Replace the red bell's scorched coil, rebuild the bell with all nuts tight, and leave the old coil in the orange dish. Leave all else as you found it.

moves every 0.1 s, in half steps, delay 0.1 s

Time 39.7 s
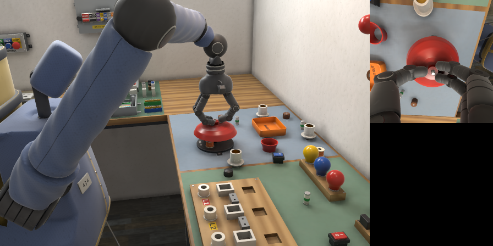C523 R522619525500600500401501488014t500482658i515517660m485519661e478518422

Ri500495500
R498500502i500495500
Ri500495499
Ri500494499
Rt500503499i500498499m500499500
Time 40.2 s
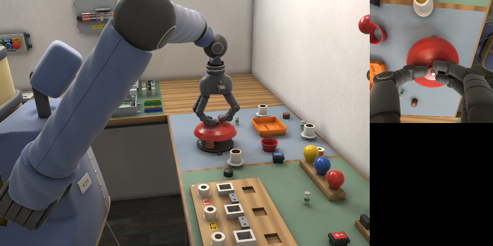C523 R522619525500600500401500488014t500480658i515512661m485520660e478518422

Rt500506497i500496497m500496498
Rt500509496i500494496m500493497
Rt500508496i500493496m500492497
R499500504m500491496
Rt500508496
Ri500495499m500490496
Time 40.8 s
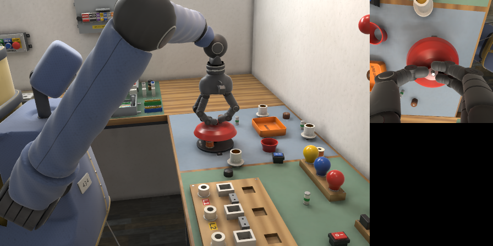C523 R522619525501600500401501488008t500483658i515508658m485520660e478518422

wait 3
R499500504
R499496504
R499490504t500509495i500496500m500489495
R499482504
R498472502t500510495m500487494
R498462502
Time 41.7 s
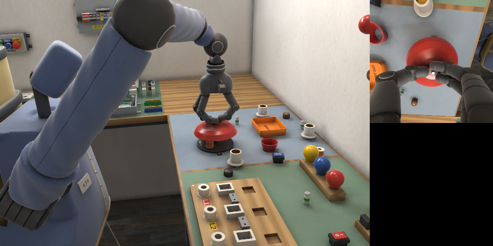C523 R522618525500600500401500488007t500484658i515506658m485520661e477517422

R498448502
R499432504t500508495i500499500m500487493
R497410507t500509495i500498500m500486492e451464523
R492400515t500510494e437456537
R481426547500500502500i500497500m500485492e436456564
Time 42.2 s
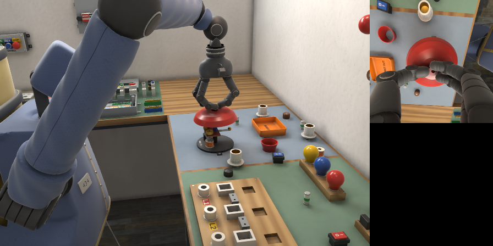C523 R522603525500600500401500488006t500485659i515506659m485520662e469511425

R468464584498500502500e462474584
R463490604498500502500e491494588
R461498607498500502500e504504584
R459498605501500504500e504508582
R457496605
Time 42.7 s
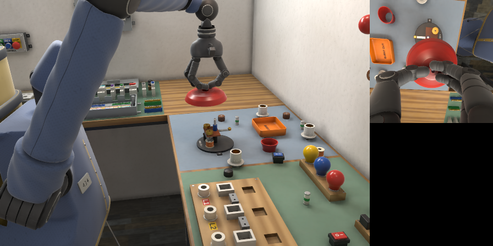C523 R514593545498600499401498488006t500484659i515505660m485520662e460505445

R459496605500500502500
R460502603500500502500
R465522592501500504500
R472546573
R486576540
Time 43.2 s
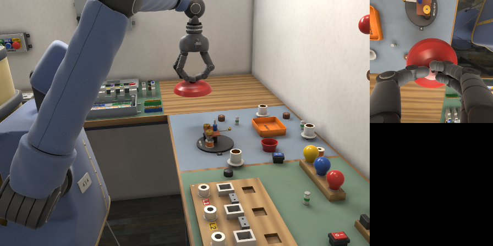C523 R504595572495600498401495488006t500484659i515505660m485520662e460509468

R494598511i500499500m500484491
R499608496
R499604496e574548481
R498584498e555540490
R496560499e540530494
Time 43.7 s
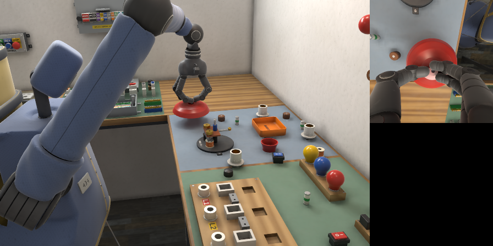C523 R502620577495600499401495488006t500484659i515505660m485520662e477521469

R498538498e526522496
R500522500
R500510500
hold
hold
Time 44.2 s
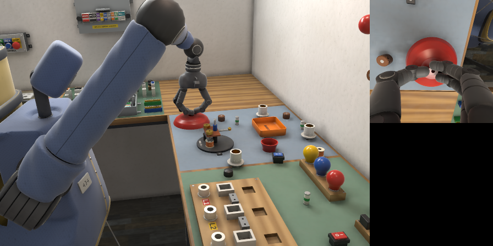C523 R502630577495600499401495488006t500484659i515505660m485520662e483525469

R498504500t500505497m500492495
R498502500t500499500m500499500
Rt500498500i500502500m500502500
R498500498t500497500i500503500m500503500
R498492498t500496500i500505500m500505500
R498482500t500493500i500514501m500508500
R498460500t500494500i500516501m500505499
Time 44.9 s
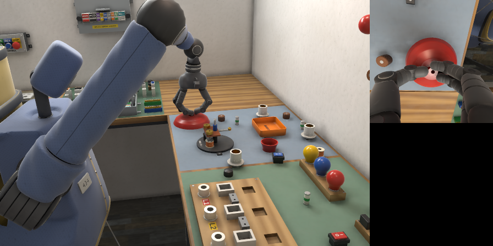C523 R502630577495600499401495488011t500482659i515507659m485523662e483525468

R500440500m500500499
R503418492i500507500m500496499
R505410481500504500500t500501500i500502500m500495499
R511422466499520496500t500501500
R514448456499540492500e478474461
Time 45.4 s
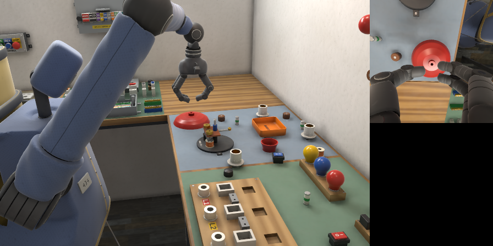C523 R503614575495600500401495489025t500476659i515522660m485524661e474518466

R517472449498556488500e476472457
R517484447498562486500m500499500e480478460
R518492443496564486500e477480467
R523496436494566487500e472478474
R524496432492566487500e475482481
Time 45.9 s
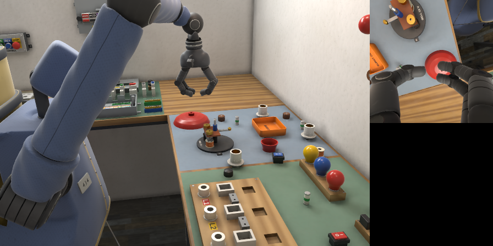C523 R508606562504600499407505537023t500477659i515522660m485522660e468511455

R524498432490566489500e467478493
R527498433489566492500e464478505
R525496436489566492500e456478516
R527498435487564492500e461484524
R525498438487562494500e458484534
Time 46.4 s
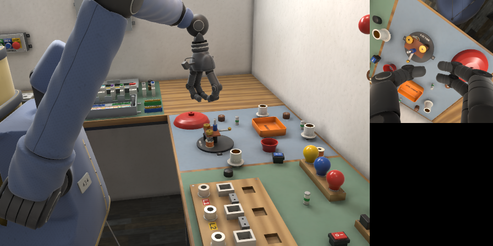C523 R516606543509599486447516583023t500477659i515522660m485522660e460506453

R521500450487556496500e471490539
R513500466489546495500e478496542
R509508478493526497500e486498526
R504514485496510499500e491498509
R501512490e500500502
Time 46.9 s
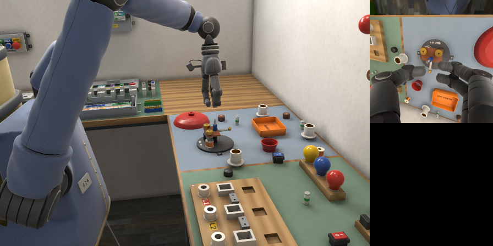C523 R521607530504597475488525596023t500477659i515522660m485522660e452503460

R499508496
hold
hold
hold
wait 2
R486486504
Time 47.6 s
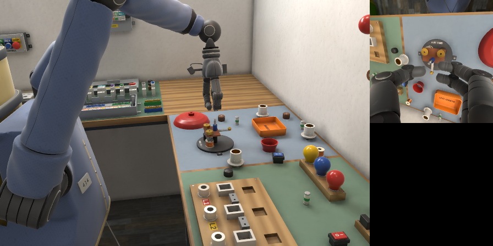C523 R521609529503596474489526596023t500477659i515522660m485522660e452503460

R469478507
R439484511
R419506514500498502500e494492473
R427540513e520504471
R449566509500500502500e547518475
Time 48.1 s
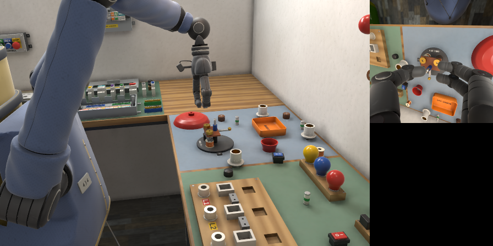C523 R510607531504597474488526596023t500477659i515522660m485522660e449501457

R473574506e556526482
R490560503e547524491
R507536509
R521512505
R521502467
